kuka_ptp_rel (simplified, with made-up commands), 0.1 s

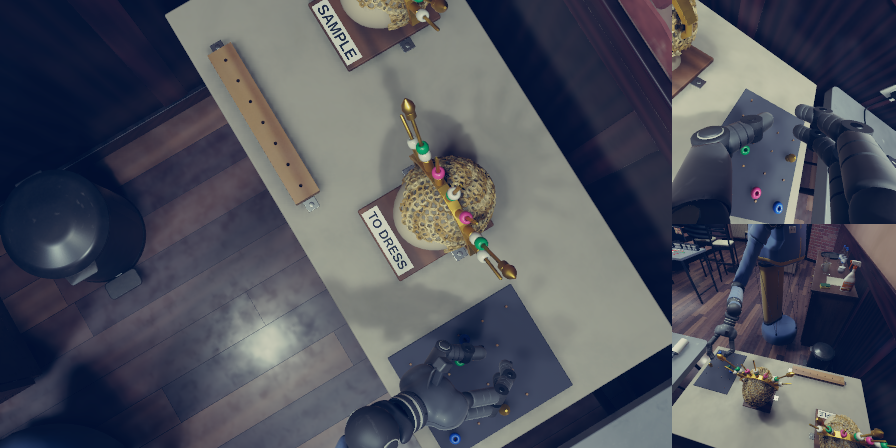R joints -16 28 43 104 -2 -66 97, 471 -982 155, 30 -73 -61, -64 -63 44, 26, tips 0 -25 176, 15 23 178, -15 24 178. Torso joints 787. Base. Camera 575 -757 1520, 9 1 -100, -2 -100 -1

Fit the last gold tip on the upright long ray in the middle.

PTP_REL {A1 0.62, A2 -1.92, A3 3.99, A4 -0.89, A5 -4.68, A6 2.39, A7 0.55}
GRIP(26.6)
